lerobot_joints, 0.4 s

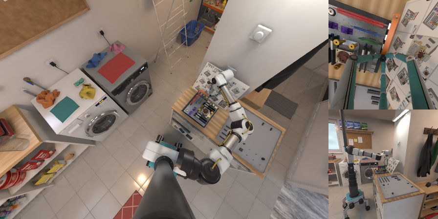R joints 74 33 -70 82 74 -98 77, 674 -208 119, 0 0 -100, 85 -53 0, 15, tips 0 -14 199, 11 6 199, -12 8 199. Torso joints 424. Base. Camera 38 15 1063, 33 14 -93, 37 -93 0
{"j1.pos": 73.9, "j2.pos": 33.3, "j3.pos": -69.5, "j4.pos": 82.1, "j5.pos": 74.3, "j6.pos": -98.4, "j7.pos": 77.2, "grip.pos": 9, "thumb_x.pos": 0.0, "thumb_y.pos": -14.3, "thumb_z.pos": 198.8, "index_x.pos": 11.4, "index_y.pos": 6.5, "index_z.pos": 199.3, "middle_x.pos": -12.4, "middle_y.pos": 7.5, "middle_z.pos": 199.4, "t1.pos": 423.8, "forward.pos": 0.0, "left.pos": 0.0, "turn_left.pos": 0.0}

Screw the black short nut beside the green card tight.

{"j1.pos": 70.6, "j2.pos": 32.1, "j3.pos": -64.0, "j4.pos": 82.0, "j5.pos": 70.5, "j6.pos": -101.8, "j7.pos": 134.6, "grip.pos": 0, "thumb_x.pos": 0.0, "thumb_y.pos": -7.4, "thumb_z.pos": 196.8, "index_x.pos": -0.2, "index_y.pos": 2.9, "index_z.pos": 195.3, "middle_x.pos": -3.0, "middle_y.pos": -0.7, "middle_z.pos": 195.4, "t1.pos": 423.9, "forward.pos": 0.0, "left.pos": 0.0, "turn_left.pos": 0.0}
